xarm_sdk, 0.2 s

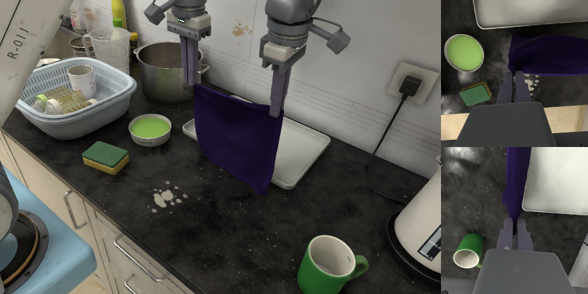R 756 -293 242, 9 -2 -100, 100 2 9, 4. L 740 -88 235, 3 -2 -100, 2 -100 2, 2. Camera 274 -501 561, 64 44 -64, 61 -79 7
right.set_servo_cartesian([756.1, -292.8, 241.7, 174.9, 1.1, 90.8])
right.set_gripper_position(47)
left.set_servo_cartesian([739.8, -87.6, 234.8, 178.9, -1.5, 1.2])
left.set_gripper_position(26)

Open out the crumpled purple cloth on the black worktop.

right.set_servo_cartesian([756.9, -292.9, 243.2, 174.6, 1.2, 90.2])
right.set_gripper_position(0)
left.set_servo_cartesian([742.3, -86.4, 236.7, 178.8, -2.0, 0.0])
left.set_gripper_position(39)
